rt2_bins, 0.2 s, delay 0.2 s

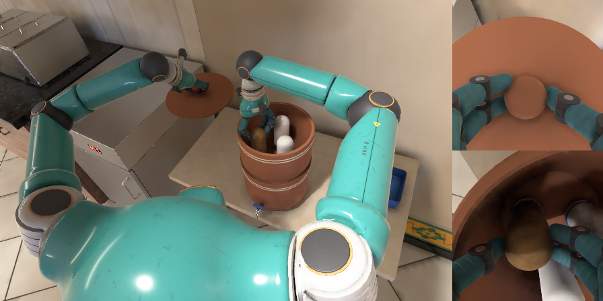R 482 -53 326, 0 -1 -100, 73 -68 1, 39, tips 0 -28 145, 12 27 146, -12 29 146. L 590 156 412, 66 -11 -74, -17 -99 -1, 27, tips 0 22 145, 12 -22 146, -12 -22 146. Base. Camera -101 -178 932, 61 25 -75, 22 -96 -14

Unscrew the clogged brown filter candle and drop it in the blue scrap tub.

0 127 128 128 128 128 212 205 128 128 128 128 128 128 128 128 128 128 128 128 128 128 128 230 128 128 128 128 128 128 128 128 128 128 128 128
